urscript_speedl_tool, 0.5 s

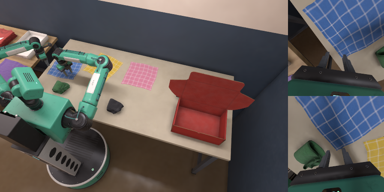R -611 1133 950, -1 100 -1, 63 1 78, 39. L -812 1123 1054, 0 100 -1, 52 -1 -85, 45. Base. Camera 2019, 1 84 54, 100 -1 0

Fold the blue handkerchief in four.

speedl(in_tool([0.008, -0.015, -0.010, 0.00, 0.00, 0.36]), a=5) # right
rq_move(164) # right
speedl(in_tool([0.045, -0.072, -0.018, 0.00, 0.01, 0.68]), a=5) # left
rq_move(150) # left
set_base([0.000, 0.000, 0.000])
